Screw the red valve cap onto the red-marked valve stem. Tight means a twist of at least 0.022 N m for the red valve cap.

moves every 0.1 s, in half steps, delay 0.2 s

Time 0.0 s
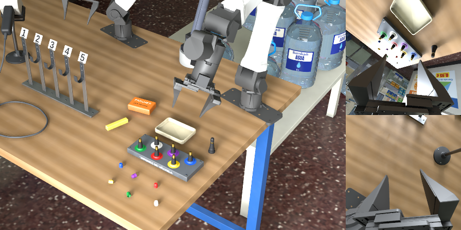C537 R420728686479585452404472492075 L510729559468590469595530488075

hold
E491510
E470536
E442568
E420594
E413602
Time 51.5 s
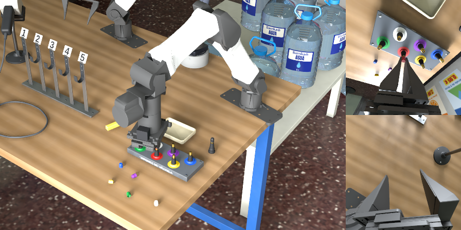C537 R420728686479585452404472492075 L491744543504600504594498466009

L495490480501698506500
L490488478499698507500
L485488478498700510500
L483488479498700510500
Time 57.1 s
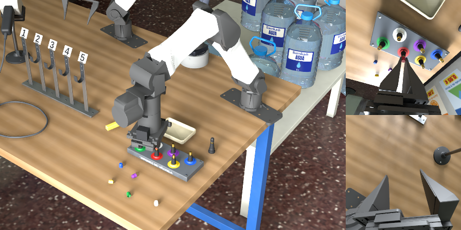C537 R420728686479585452404472492075 L491744543504600505590498456009

L496488478500700509500
L491488476500700509500
L487488477498702510500
L483488477498700510500
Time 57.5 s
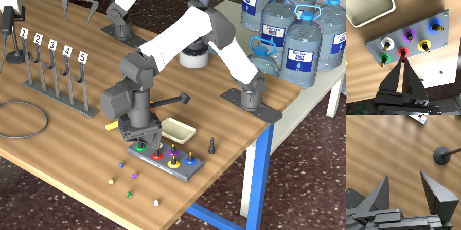C537 R420728686479585452404472492075 L491744543504600504528503404009

L479488479499700512500
L476490483499702512500
L478490486499694512500
L489488485498656510500
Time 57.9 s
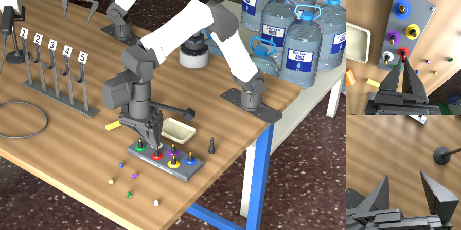C537 R420728686479585452404472492075 L491745543505600504447506415009

L501488484497610508511
L504488485496566506500
L506488488498526505500
L504496505500468500500
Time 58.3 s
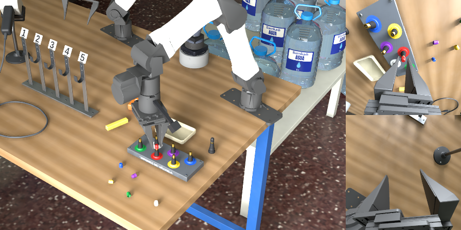C537 R420728686479585452404472492075 L491745543505600504406506466020

L500504520503412496500
L504506522503364492500
L506506517499330489500
L504508518498314487500
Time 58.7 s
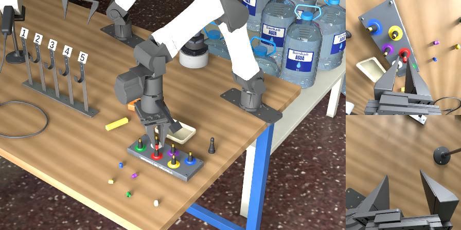C537 R420728686479585452404472492075 L492744543505600504409506460020

L506506522499308485500
L504502522499306485500
L500500518498302486500
L497502512498300486500
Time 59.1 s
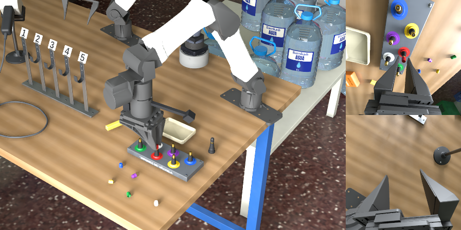C537 R420728686479585452404472492075 L491745543504600505459507409020

L494502510498300486500
L490496507498300490500
L486490502496300495500
L483490497496300495500
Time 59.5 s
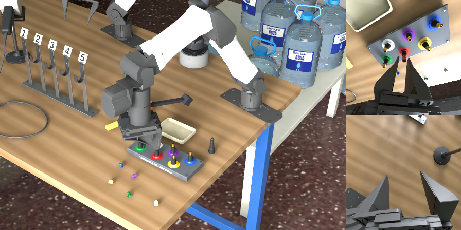C537 R420728686479585452404472492075 L491744543503600505540504408020

L480490492496300495500
L480490490496302497500
L481490489496300497500
L484486485495300498500
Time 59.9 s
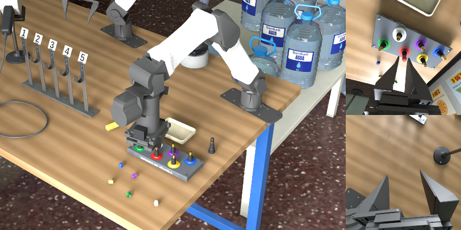C537 R420728686479585452404472492075 L490744543502600505595500468020

L483480479490300498500
L486482476488300497500
L491486476485308496500
L497490484487346495500
